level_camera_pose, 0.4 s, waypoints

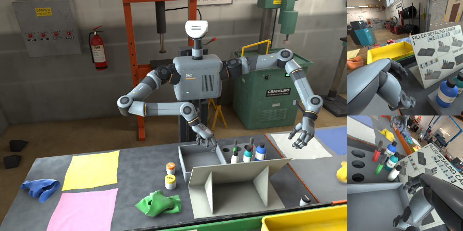R 141 810 1070, 0 100 -2, 79 -1 -61, 74, tips 16 2 123, 28 92 125, 6 93 125, -13 40 67. L 577 767 1032, -51 86 -1, 4 4 100, 56, tips 17 -11 123, 27 -83 125, 6 -83 125, -13 -40 67. Base. Camera 1782, -2 50 87, 100 4 0
R535703517500600498579499439074t500500500i500500500m500500500r500500500 L644692508449586499504504600056t500500500i500500500m500500500r500500500 B500500500

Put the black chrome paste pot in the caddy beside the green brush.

R535703517500600499579499439074 L643691468494600501520500598056
